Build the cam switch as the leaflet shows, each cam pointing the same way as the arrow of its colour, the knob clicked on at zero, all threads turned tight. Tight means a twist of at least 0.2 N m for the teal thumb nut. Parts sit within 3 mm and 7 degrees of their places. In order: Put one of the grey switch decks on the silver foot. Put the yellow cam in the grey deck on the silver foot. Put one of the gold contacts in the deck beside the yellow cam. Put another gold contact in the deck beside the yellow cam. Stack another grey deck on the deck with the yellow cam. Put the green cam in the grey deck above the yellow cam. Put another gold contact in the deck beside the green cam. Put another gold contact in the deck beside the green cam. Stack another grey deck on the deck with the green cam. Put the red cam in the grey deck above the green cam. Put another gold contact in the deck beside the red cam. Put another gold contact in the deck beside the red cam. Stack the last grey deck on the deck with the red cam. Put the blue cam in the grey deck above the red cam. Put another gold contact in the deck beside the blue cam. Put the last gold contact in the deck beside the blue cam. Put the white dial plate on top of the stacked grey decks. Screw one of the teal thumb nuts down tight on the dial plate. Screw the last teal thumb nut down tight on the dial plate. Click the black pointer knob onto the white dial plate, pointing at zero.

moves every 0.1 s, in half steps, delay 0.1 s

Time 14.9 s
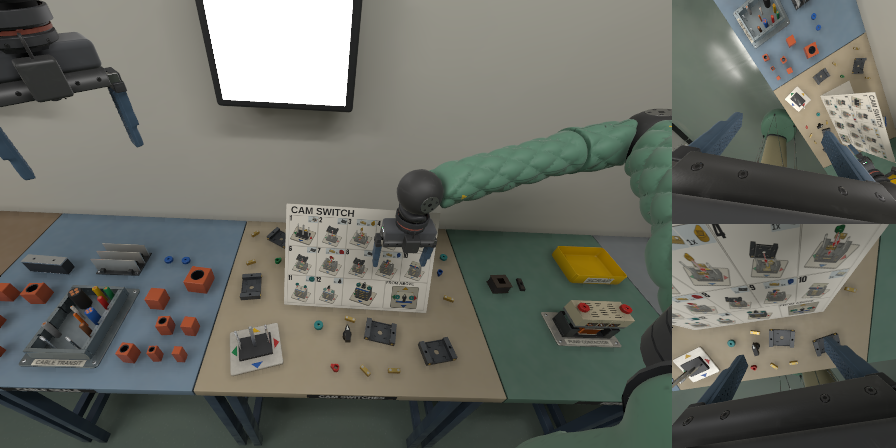C543 R544649366500600500600500502103e664568392 L421556334500600500571500570110e384520214

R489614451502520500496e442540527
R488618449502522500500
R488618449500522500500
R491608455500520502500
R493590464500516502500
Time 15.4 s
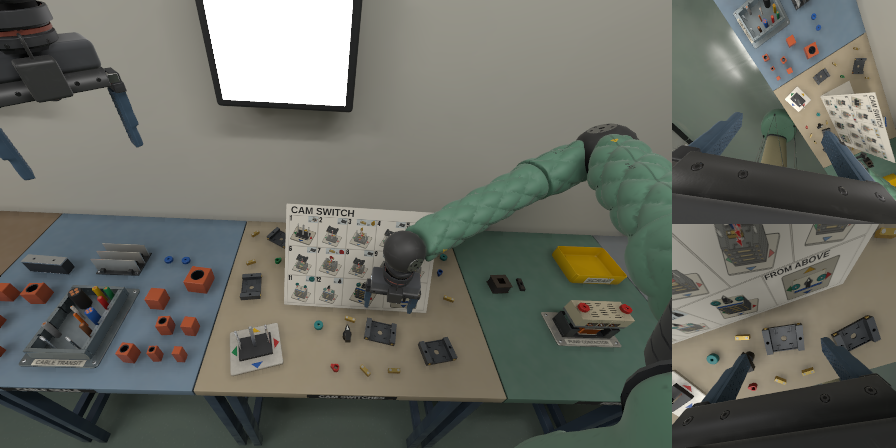C543 R541680354500600500599500483099e651581397 L421556335500600500571500570110e384520214

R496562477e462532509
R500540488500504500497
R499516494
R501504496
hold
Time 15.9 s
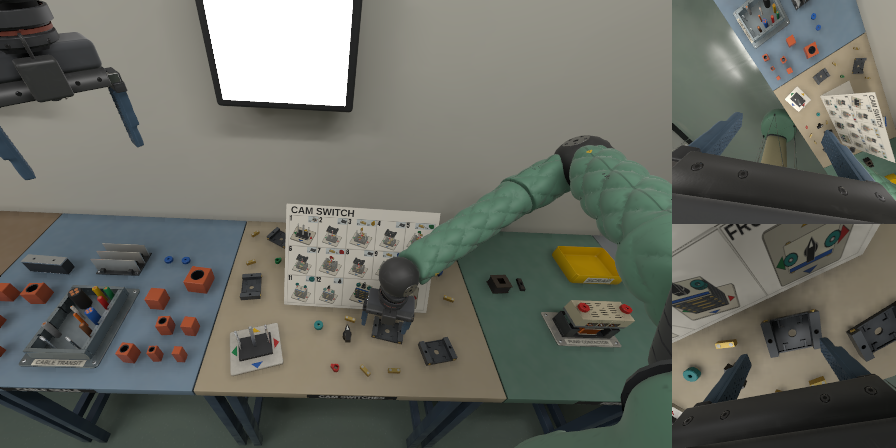C543 R540690351500600499598500479096e646586398 L421556334500600500571500570110e384520214

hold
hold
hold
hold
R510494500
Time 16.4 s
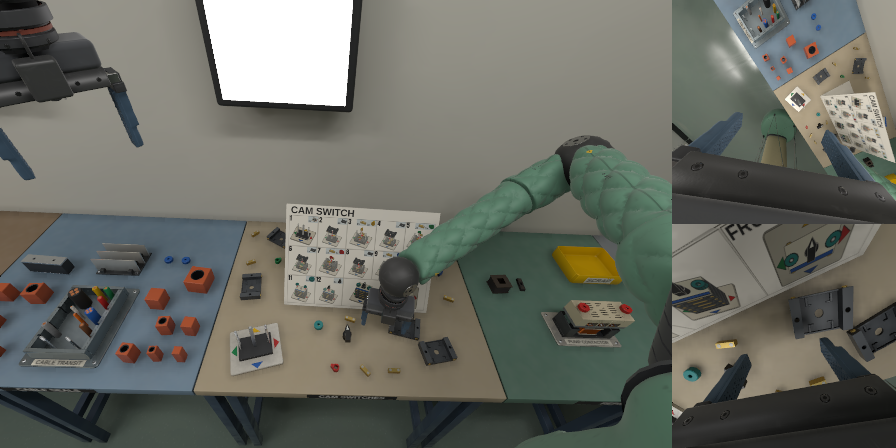C543 R540690351500600499598500479096e646586398 L421556334500600500571500570110e384520214

R524490503
R547486509502502500500
R563484512502504500500
R561488510500504500500
R547494507
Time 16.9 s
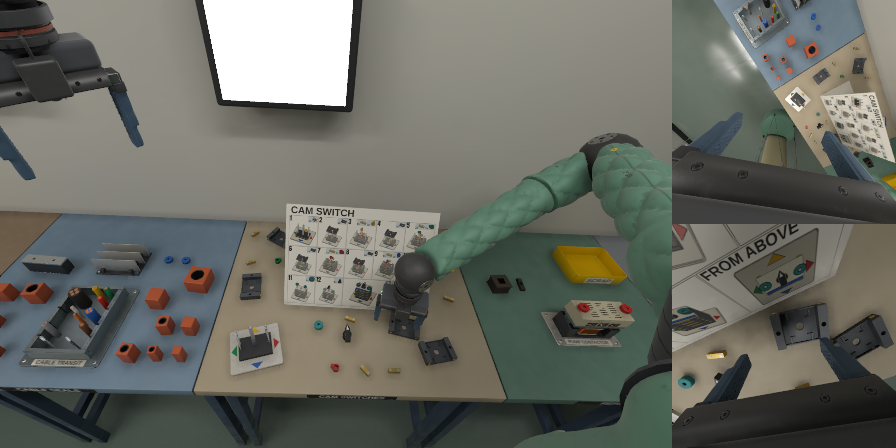C543 R552688354500600500597500477096e660581393 L422556334500600500571500570110e384520214

R528506503
R510516500
R500512498
hold
hold
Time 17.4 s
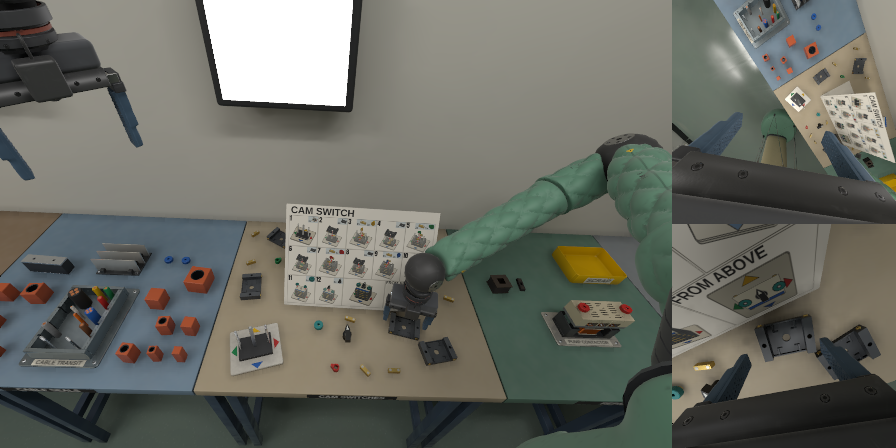C543 R555690355500600500597500477096e663581391 L421556335500600500571500570110e384520215

hold
R504504499
R506514501
R507526504
R507532504
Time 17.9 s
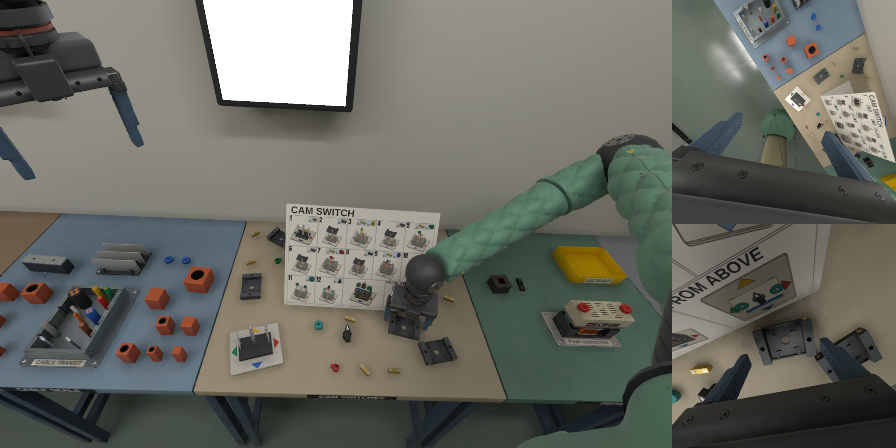C543 R556693355500600500597500476096e663581391 L422556334500600500571500570110e384520214

R504530501
R500518498
R500506498
hold
hold
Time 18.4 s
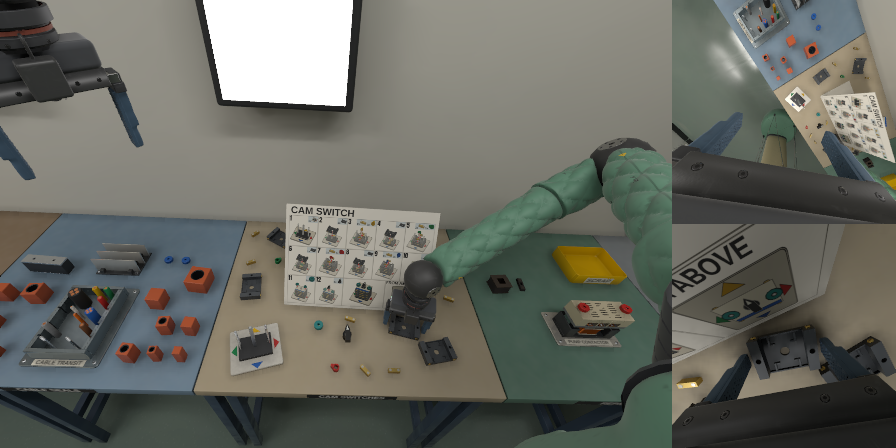C543 R557698356500600500597500476096e662583391 L421556334500600500571500570110e384520214

R501496496500500500482
hold
hold
hold
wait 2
R500498498502500500510
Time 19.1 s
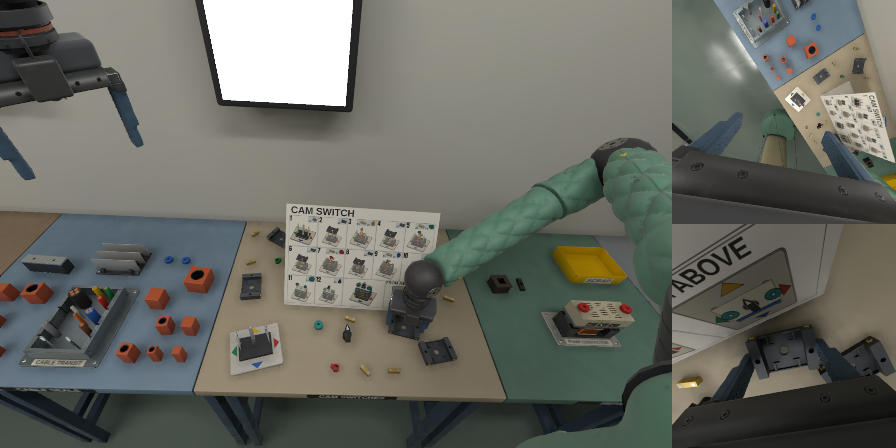C543 R557698356500600500597500476083e662583391 L421556334500600500571500570110e384520214

R500498498502500500506
R500498498500500500500
hold
hold
R499494496
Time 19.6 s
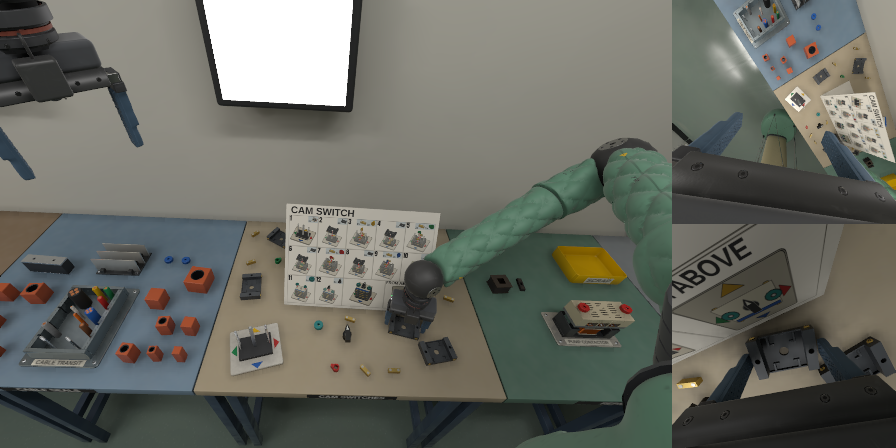C543 R557698356500600500597500476089e662583391 L421556334500600500571500570110e384520214

R499494496500500500489
hold
hold
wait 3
R500484498
R496470497e493486507
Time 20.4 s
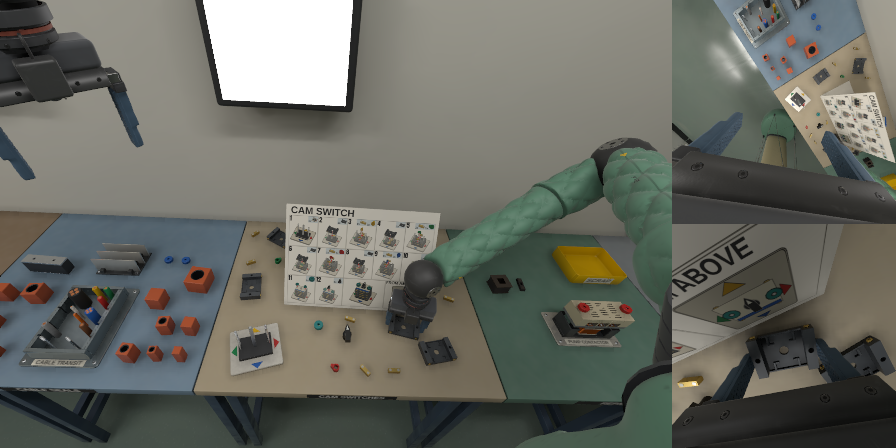C543 R557698356500600500597500476083e663583391 L421556334500600500571500570110e384520214

R479462494502498500500e479490514
R455458489500494500500
R424460481500488498500
R398460478500484500500
R380458476500484500500
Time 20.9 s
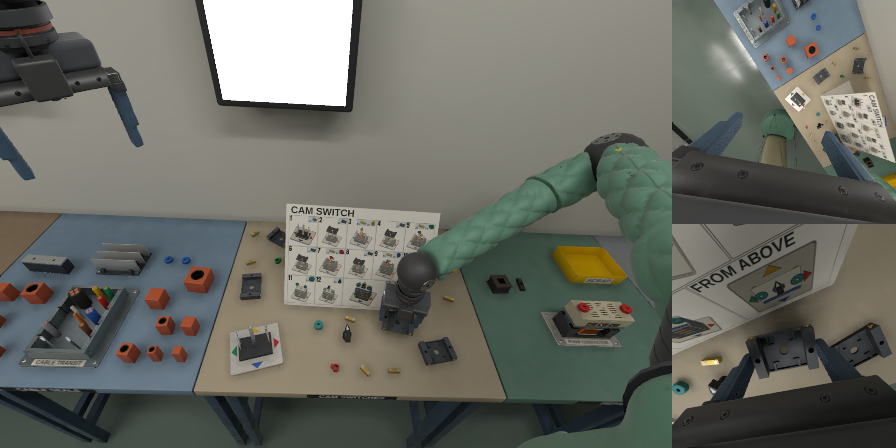C543 R545688354500600500598500482083e649584397 L421556334500600500571500570110e384520214

R378458476500484500500
R375454473500482500500e358510539
R379456472500482500500e361504532
R375454473500482502500e358500525
R377456474500482502500
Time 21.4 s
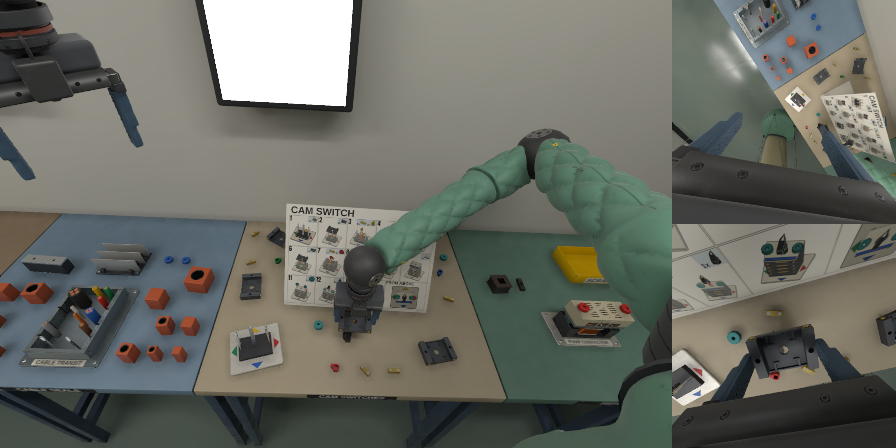C543 R513678348500600500600499498083e616586406 L421556335500600500571500570110e384520214

R376456476500482500500
R374456475502482500500
R375456473502482500500
R377456474500482502500e371486493
R383458475500482502500
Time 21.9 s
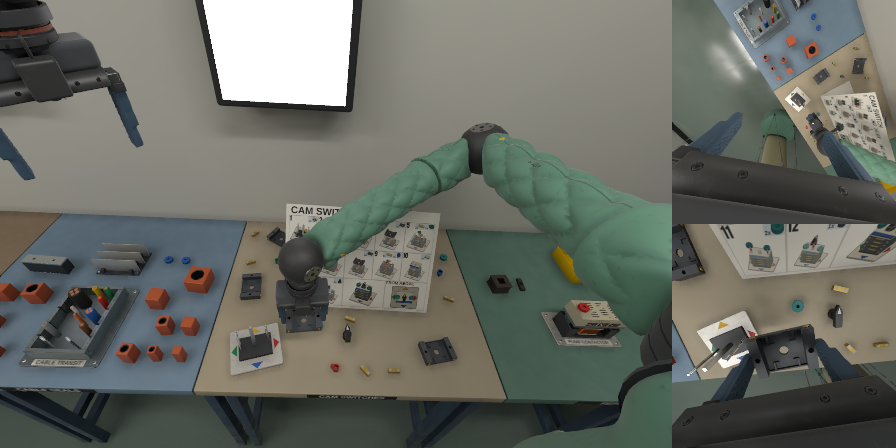C543 R481667342501600500599499514083e583584407 L421556334500600500571500570110e384520215

R389460476500484502500
R410474480500488500500
R437492488500490500500
R465516493
R486532497
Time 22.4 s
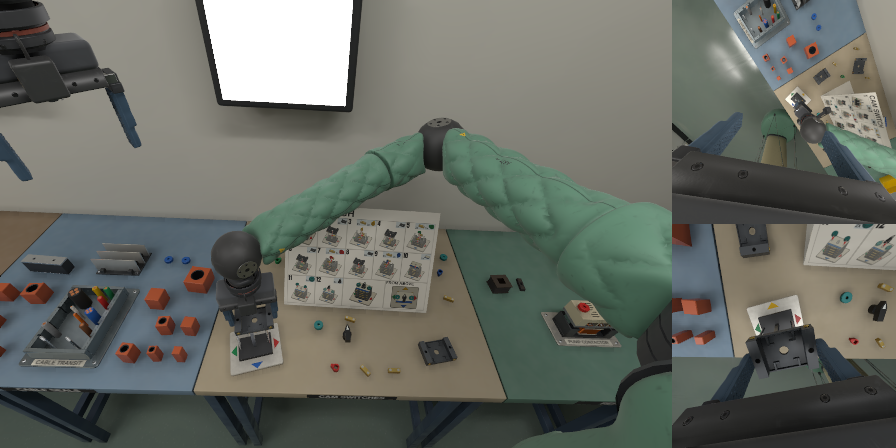C543 R457662338501600499597500526083e562583403 L421556334500600500571500570110e384520214

R500530500
R502514498
R502504498
R502502498
hold
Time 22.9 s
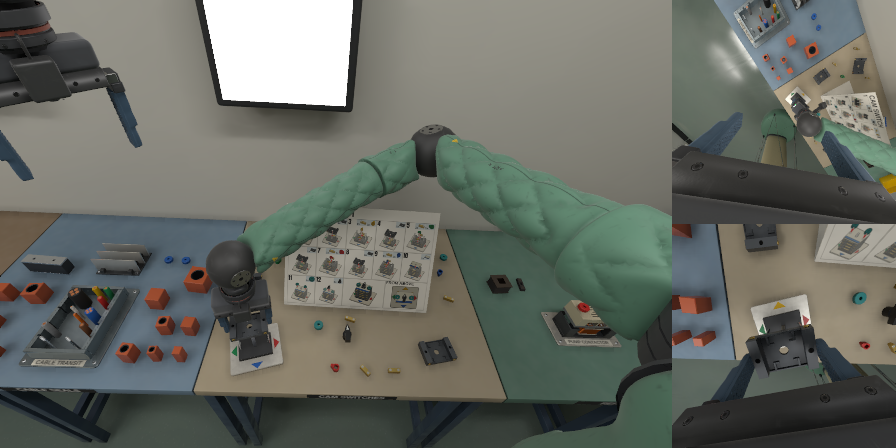C543 R456667338500600499597500526083e561586402 L421556334500600500571500570110e384520214

hold
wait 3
R504496501
hold
R504498501
hold
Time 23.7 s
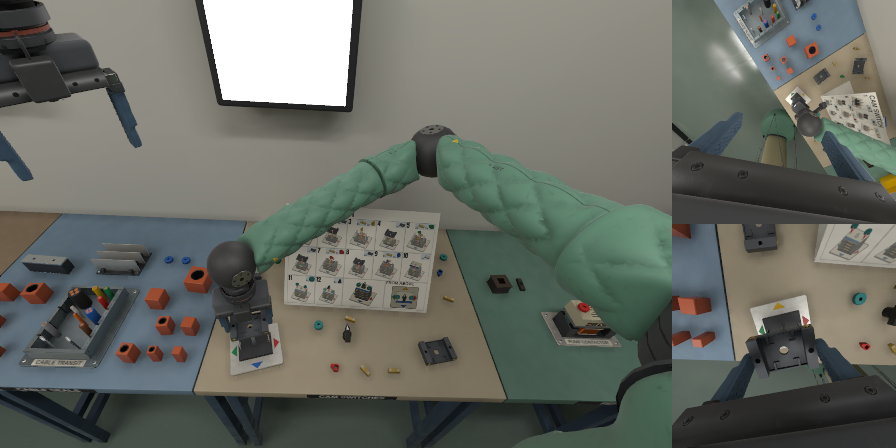C543 R457668338500600499597500526083e562586403 L421556334500600500571500570110e384520214

hold
R502496498
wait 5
R500504500
R498510502
R500514502
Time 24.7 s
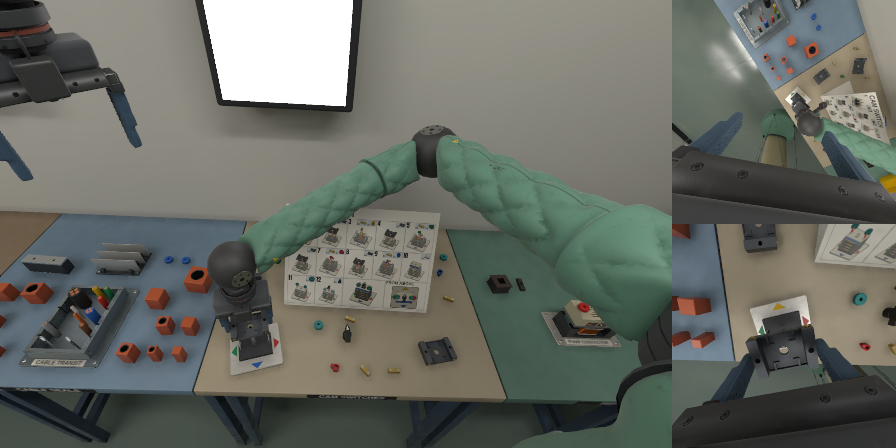C543 R456669338500600499597500526083e562587402 L421556334500600500571500570110e384520214

R502516500
R502528498
R503542496
R502558498
R502570500
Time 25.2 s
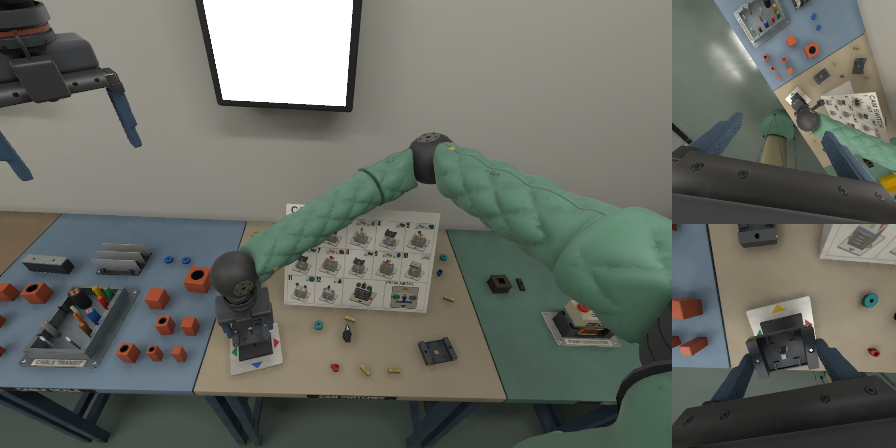C543 R456679338500600500597500526083e561592401 L421556334500600500571500570110e384520214

R502572498
R502564498e486532487
R502540498
R502522500
R502508498
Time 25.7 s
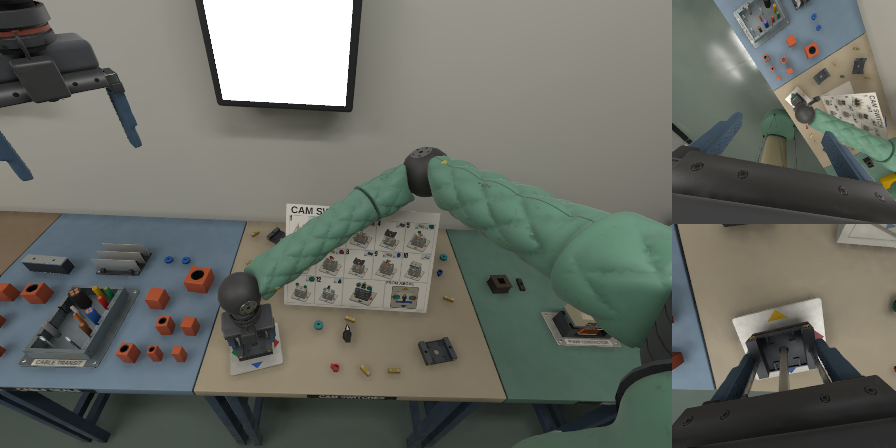C543 R456693339500600499597500526083e560598399 L421556334500600500571500570110e384520214

hold
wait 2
R502498498500500500510
R502498498500500500507
hold
hold
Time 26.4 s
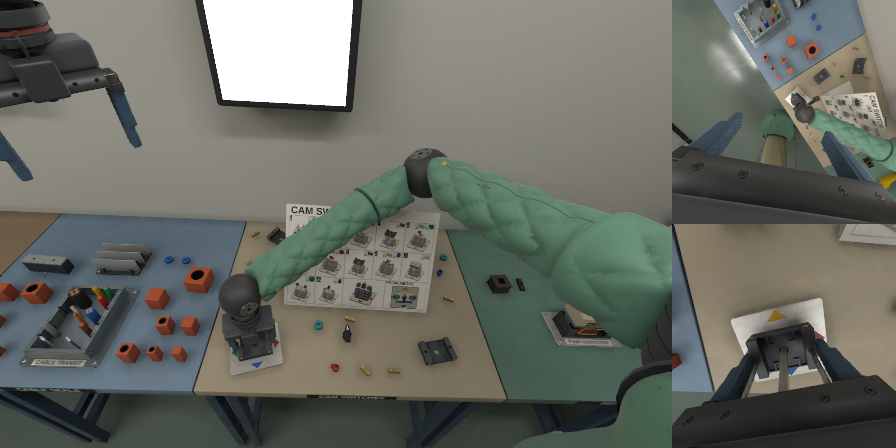C543 R456693338500600499597500526090e560599399 L421556334500600500571500570110e384520214

R502490500
R502480500
R502458498
R502434498
R502414498
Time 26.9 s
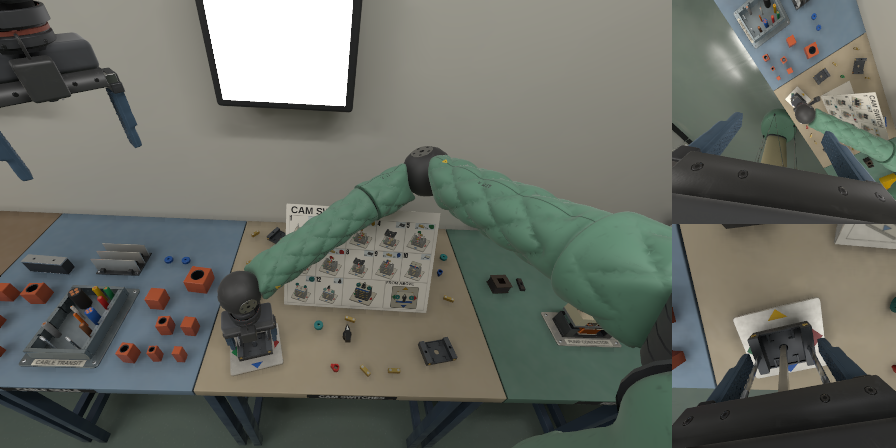C543 R456688338500600499597500526090e561595400 L421556334500600500571500570110e384520214

R502412498
R502422502
R503446507500502500500
R500470520500512500494
R500488541500524500500
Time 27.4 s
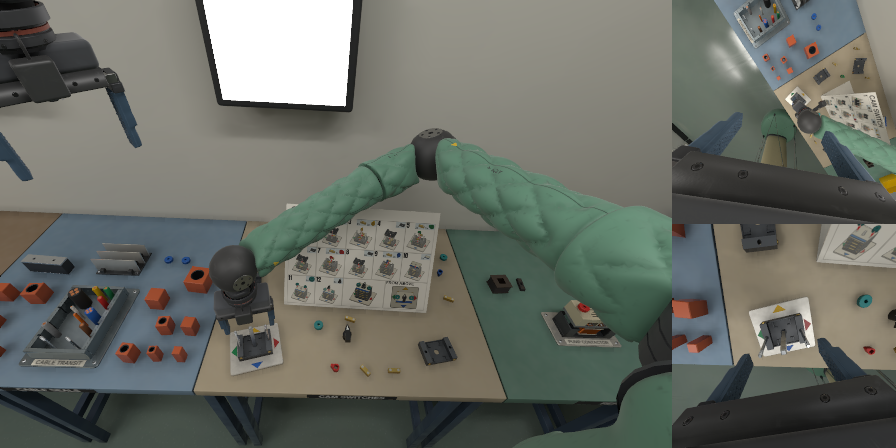C543 R456670339500600500597500524090e563587403 L421556334500600500571500570110e384520214

R501498569500538500486
R500502592500550500500
R499502610500560500491
R498502622502566500500e527502505
R497502626502568500490e522500504
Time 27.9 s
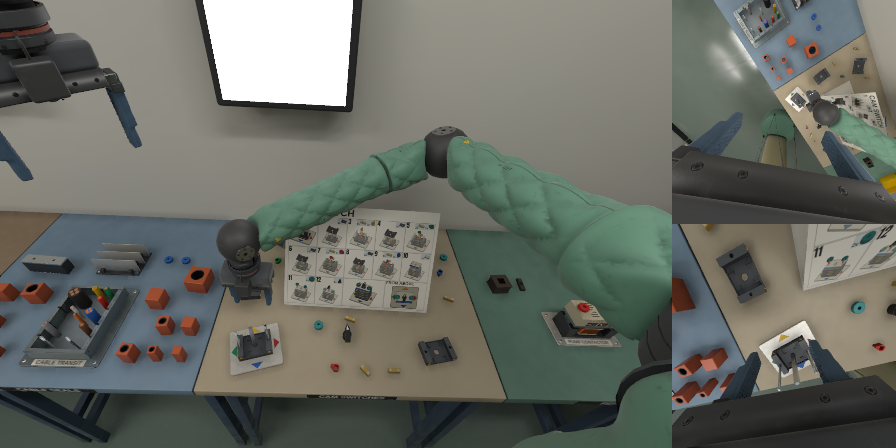C543 R455670361500600499599500483067e572587405 L421556334500600500571500570110e384520214

R495502629502570500500
R496502626500570500491
R496502626500570500500
R497502628502570500490
R496502626502570500500
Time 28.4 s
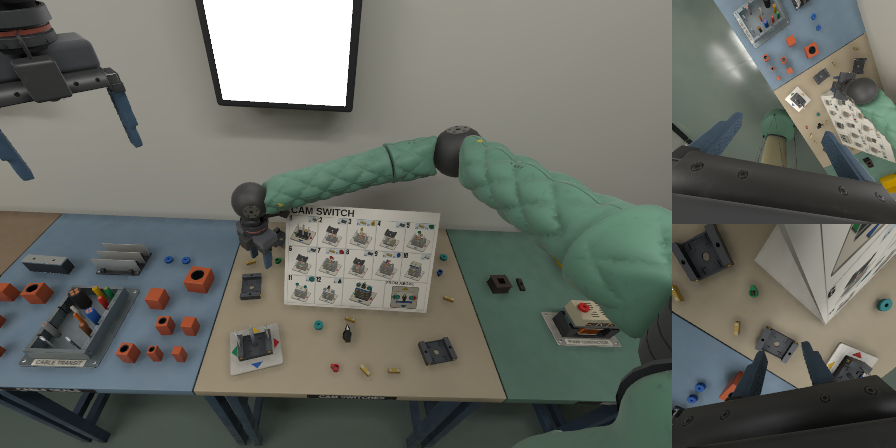C543 R454672395500600499569499428039e578588406 L421556334500600500571500570110e384520214

R503502621502566500493
R515504607502558500500
R543510584502544500500
R573514563502530500500e540504504
R599516546502516500500
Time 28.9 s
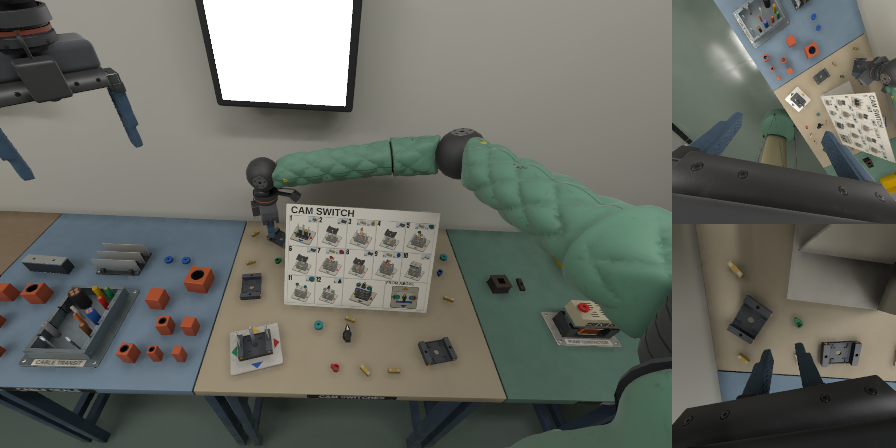C543 R460674423501600499525499403031e585588406 L421556334500600500571500570110e384520214

R616518531
R626524523500500500497
R624524521
R626524521500500500500
R621524518
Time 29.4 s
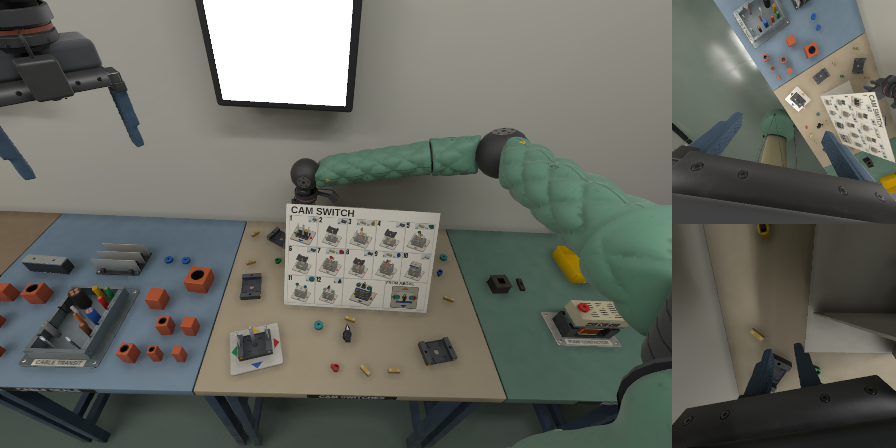C543 R490680431500600500521500402028e612588406 L422556334500600500571500570110e384520214

R625524519
R619522517e576494487
R605518517e562492488
R581516512
R551518508
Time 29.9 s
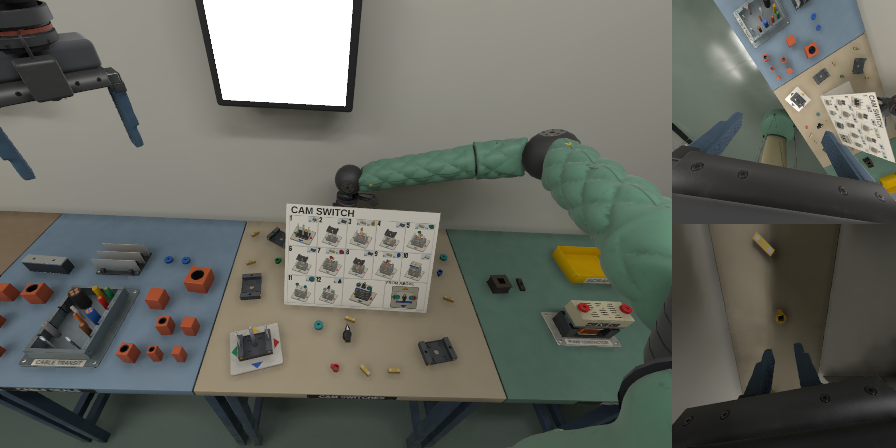C543 R520687436500600500521500402028e635585402 L422556334500600500571500570110e384520214

R524522503
R506518499
R500508498
hold
hold
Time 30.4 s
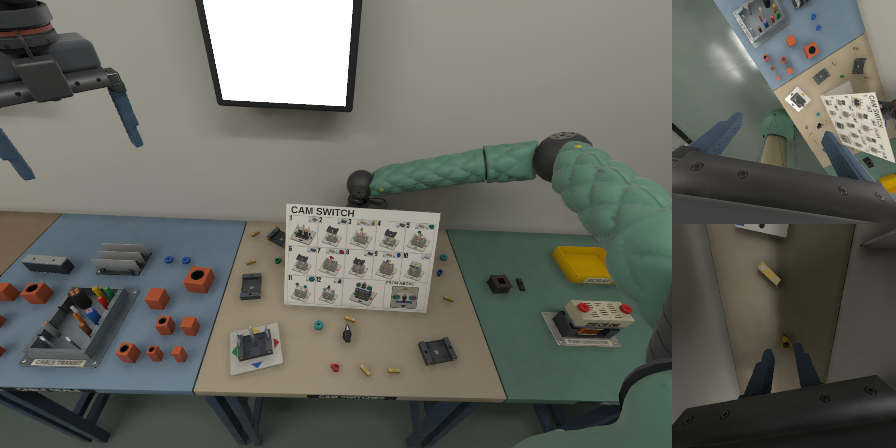C543 R525691438500600500520500402028e637586401 L421556335500600500571500570110e384520214

hold
hold
hold
R497494495
hold
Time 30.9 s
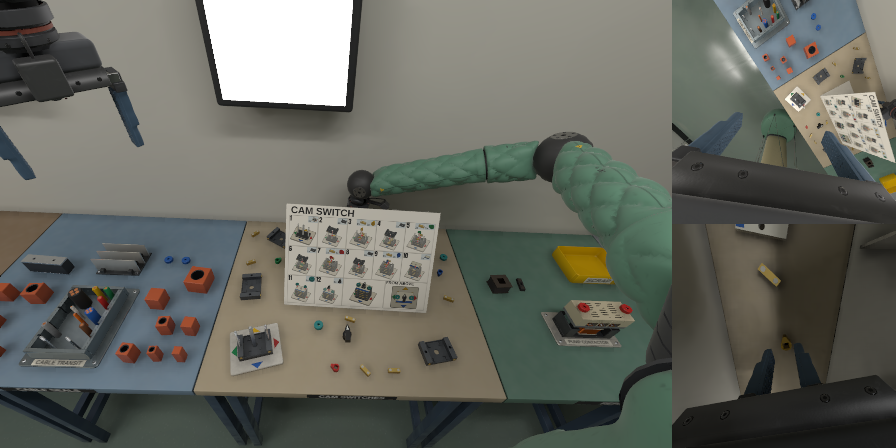C543 R525691437500600500520500402028e637586401 L422556334500600500571500570110e384520214

hold
hold
R501496496
R501498496
R501504496
R499512494
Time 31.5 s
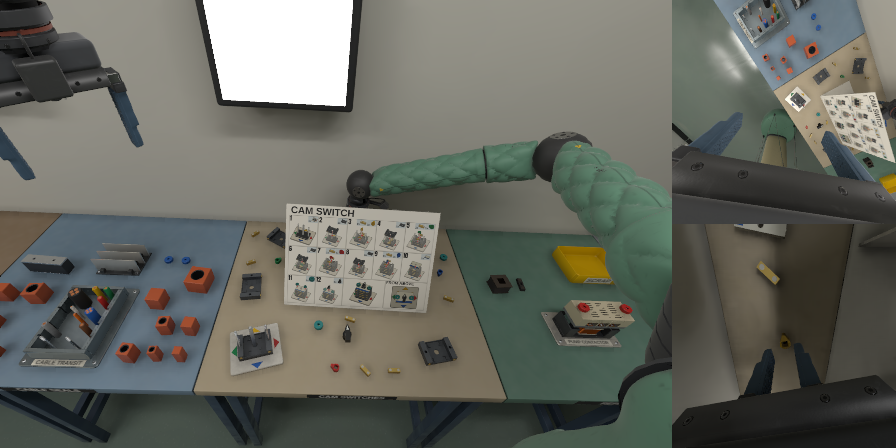C543 R524691437500600500520500402028e636586401 L421556334500600500571500570110e384520214

R499524494500502500500
R499532494
R499526496
R499516496
hold
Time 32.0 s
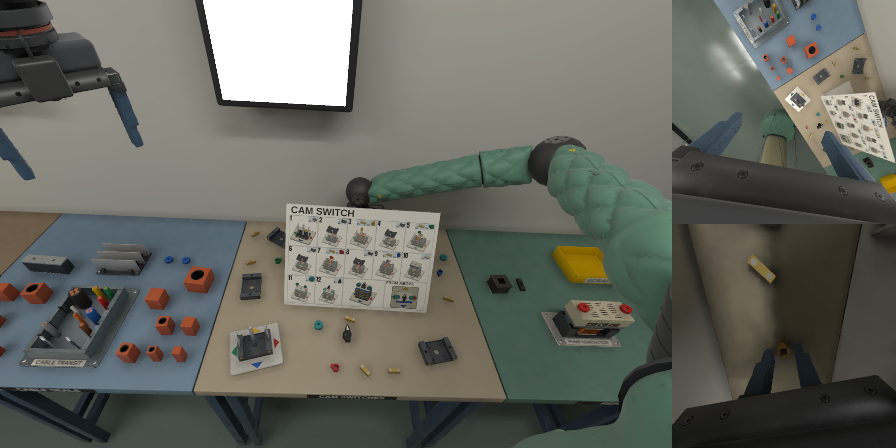C543 R524698437500600500520500402028e635589401 L421556335500600500571500570110e384520214

R501500496
hold
R500496498500500500483
R500496498
hold
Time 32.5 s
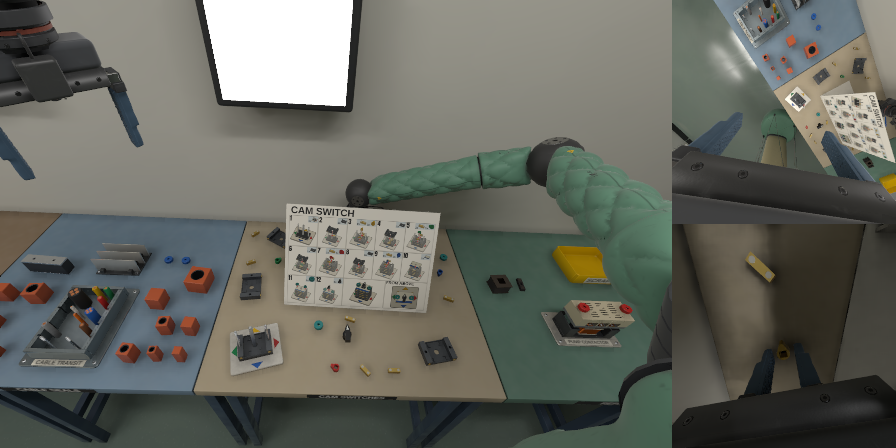C543 R524699436500600500520500402018e634589401 L421556334500600500571500570110e384520214

hold
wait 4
R501484496
R497472495
R479462494
R455460489
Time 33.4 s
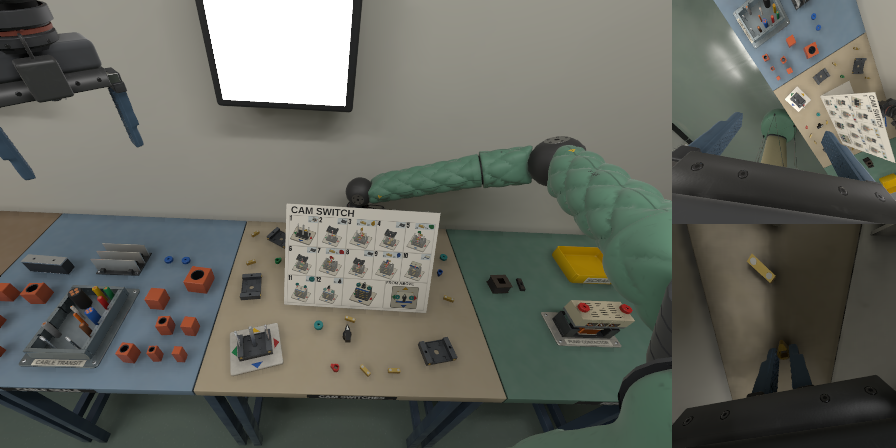C543 R524696436500600500520500402016e635588402 L421556334500600500571500570110e384520214

R423460485e429504517
R400462480e404508520
R382462477e390510519
R376460476
R376458476
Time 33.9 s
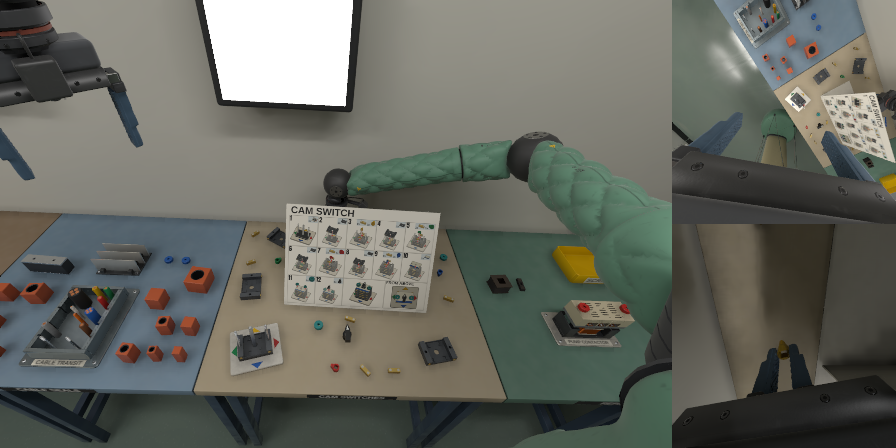C543 R501687432500600499520499402016e615589406 L421556334500600500571500570110e384520214

R378458476
R381460474
R379460472
R384462467502496500500
R394464457502488500500e386500490
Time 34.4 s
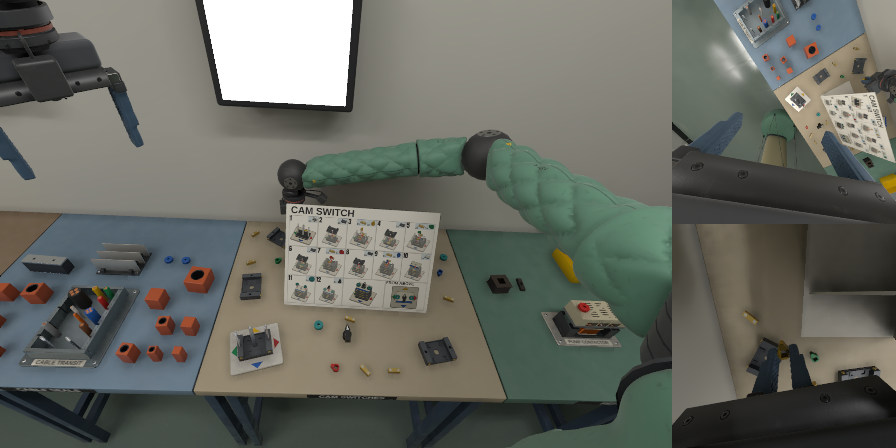C543 R469677427500600500520499402016e588589406 L421556334500600500571500570110e384520214

R417468437502474500500e408496490
R449472419500462500500
R480482394500446500500
R498482377500436502500
R507486371500432500500
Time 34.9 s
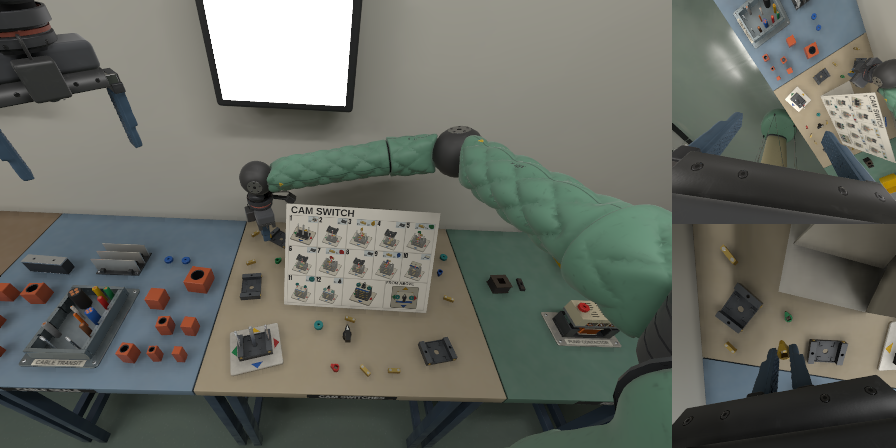C543 R453671407500600501551501414016e578587406 L421556334500600500571500570110e384520214

R508486369498430500500
R505488371498430500500
R506488367498428500500
R506486367500428498500e458494494
R507486373500432498500
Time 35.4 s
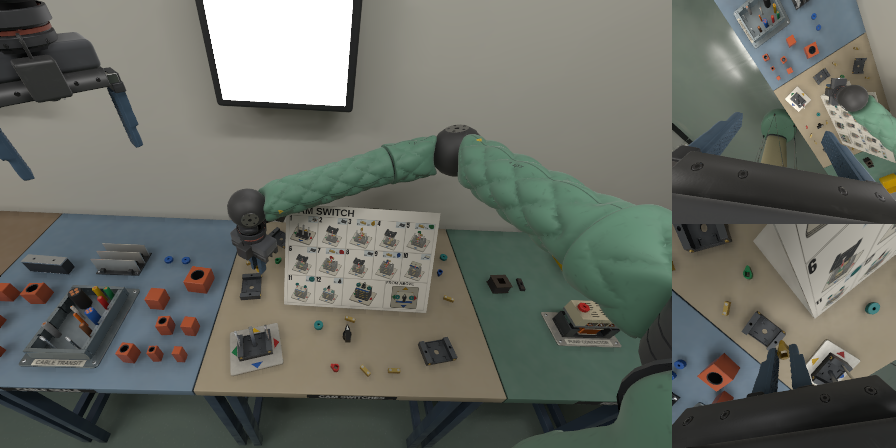C543 R455668373499600500592501461016e574586405 L421556334500600500571500570110e384520214

R507486371500432500500
R507488381500438500500
R506490397498446500500
R503492421498458500500
R502502449500472500500
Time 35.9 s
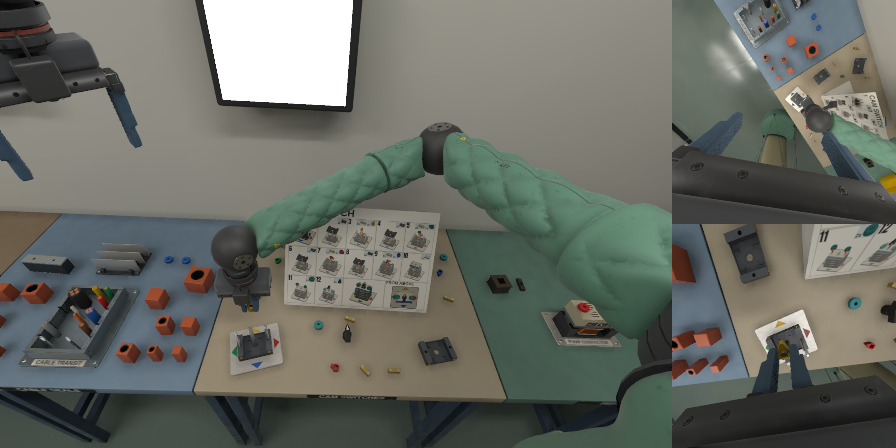C543 R456666343500600500599500515016e563585403 L421556334500600500571500570110e384520214

R504512470500484500500
R505514487
R503508496500498500500
R502502498
R502500498
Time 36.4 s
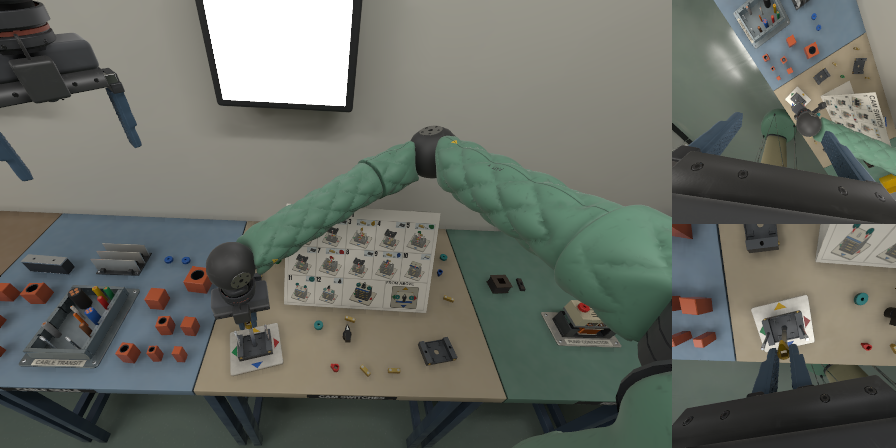C543 R456668338500600500597500526016e561587402 L421556334500600500571500570110e384520214

hold
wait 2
R502498500
R504500501
hold
hold
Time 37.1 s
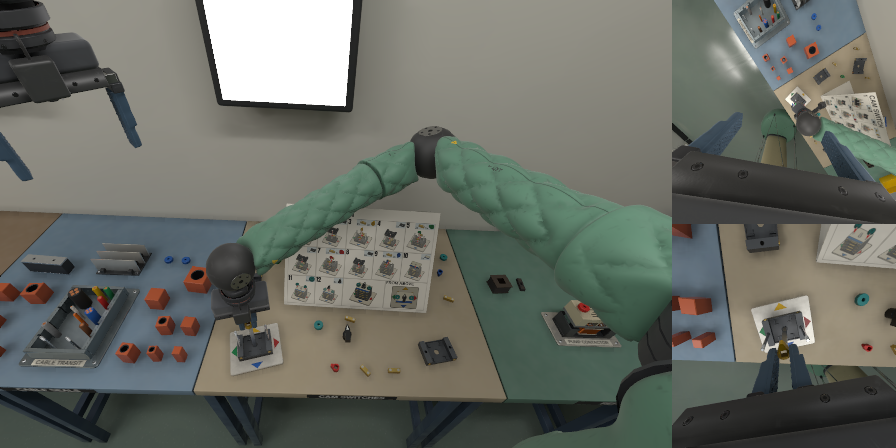C543 R456669338500600500597500526016e561587402 L421556334500600500571500570110e384520214

hold
R504504501
R504510501
R502514498
R502516498
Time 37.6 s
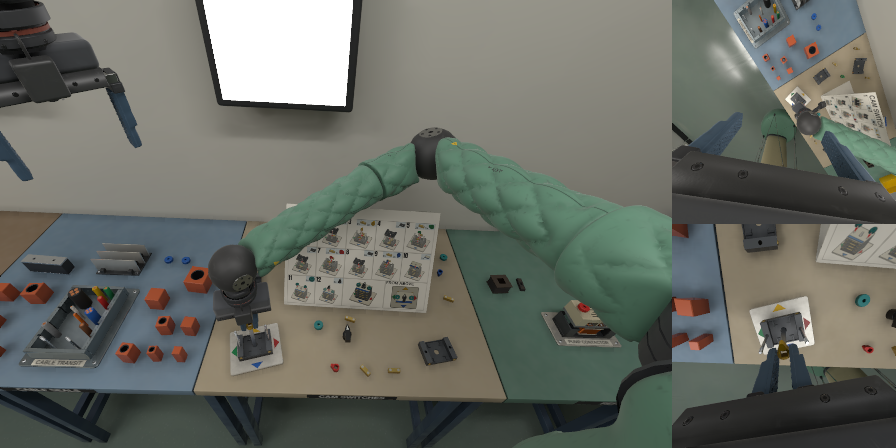C543 R456671338500600500597500526016e561588402 L421556334500600500571500570110e384520214

R502526498
R502540498
R502558498
R502568500e488536487
R502570500500500500500e488536487
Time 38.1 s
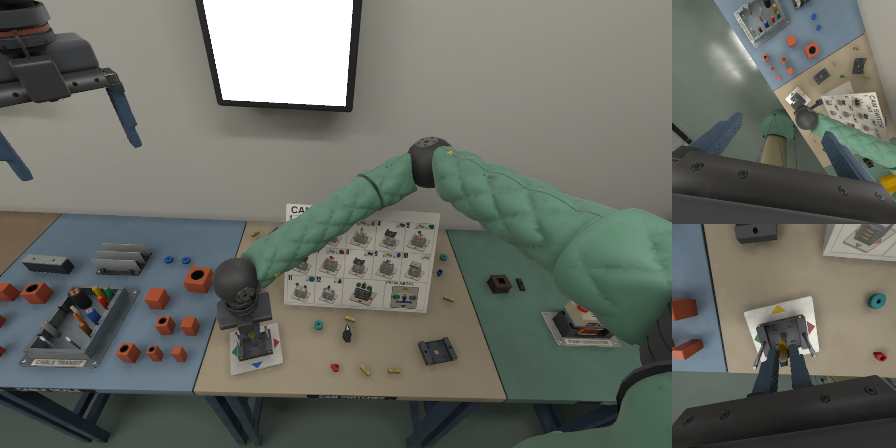C543 R456684338500600500597500526016e561594400 L421556334500600500571500570110e384520214

R502560498e488532487
R502542498
R502520498
hold
R502498498
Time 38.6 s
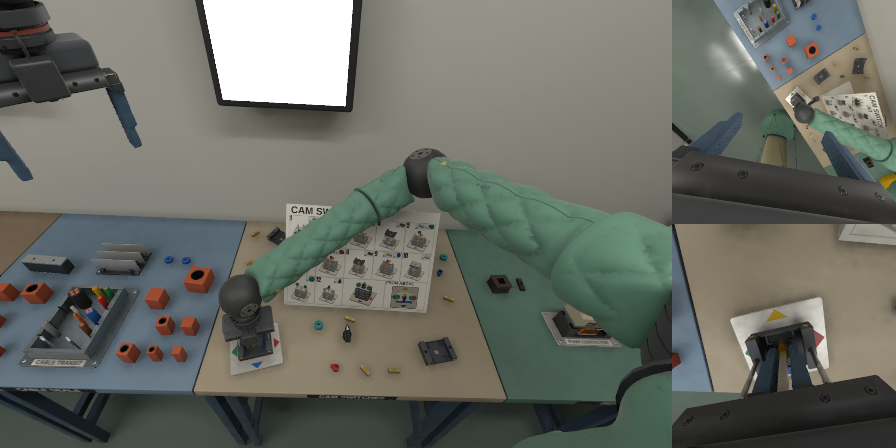C543 R456693338500600500597500526016e560599399 L421556334500600500571500570110e384520214

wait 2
R502498500500500500510
R502498500500500500506
hold
R502498498
hold
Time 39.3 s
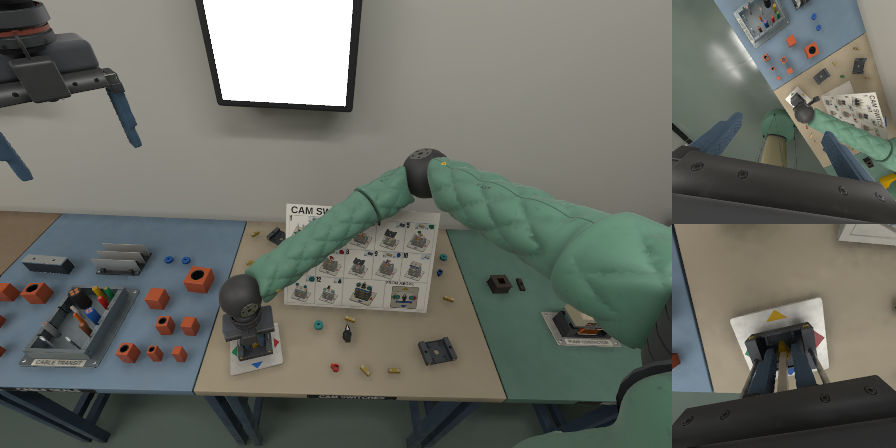C543 R456693338500600500597500526022e560599399 L421556334500600500571500570110e384520214

hold
R502492498
R502480498
R502458498
R502432498
R502414498
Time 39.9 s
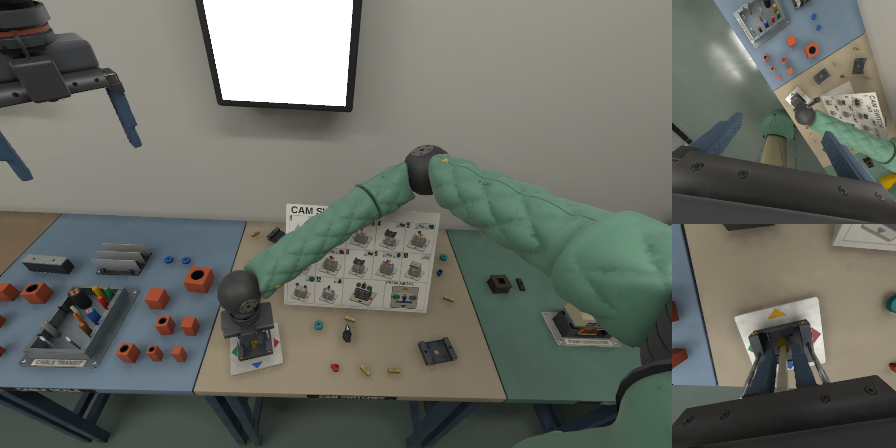C543 R456686338500600500597500526022e560595400 L421556334500600500571500570110e384520214

R502408498
R504420501
R512446502500502500500
R529468508500508500503
R553480519500516500500
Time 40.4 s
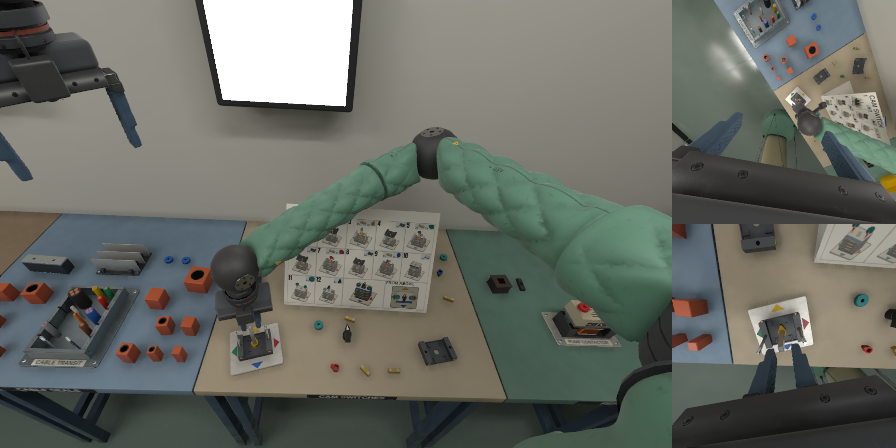C543 R459669339500600500597500524022e564587403 L421556334500600500571500570110e384520214

R582486530500522500507
R607494537500528500500e604492521
R622508541500530500504
R622524543500532500500
R618540542498532500504
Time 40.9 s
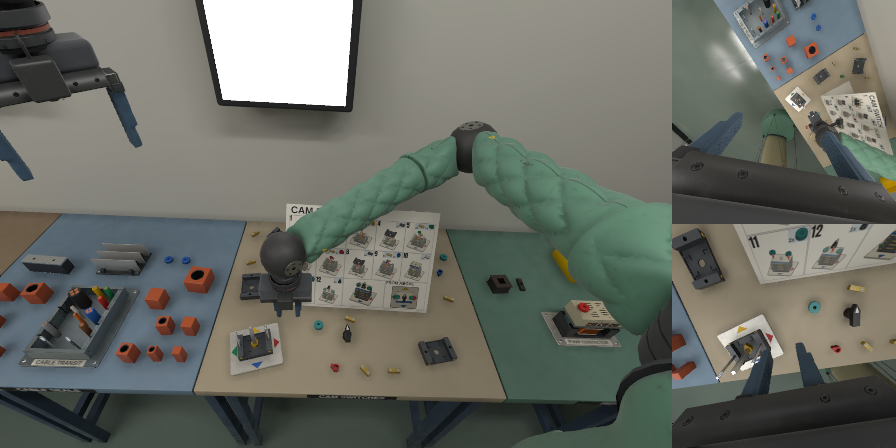C543 R485670348499600500600501499033e593586407 L421556334500600500571500570110e384520214

R611550538498530498500
R607556537500528498503
R603556535500528500500e600506487
R596550531500526500500
R575540525502520500500
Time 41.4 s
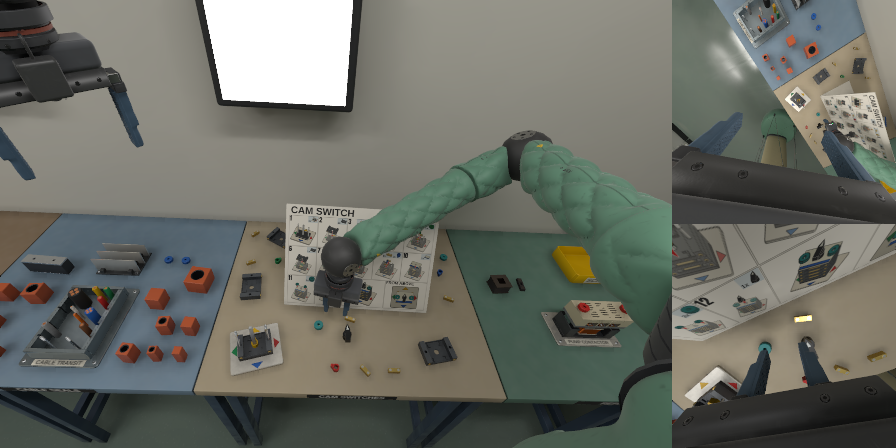C543 R513684359500600500596500474040e623588404 L421556334500600500571500570110e384520214

R548534514502512498500
R524528505500506498500
R506520499500502500503
R500510500
hold
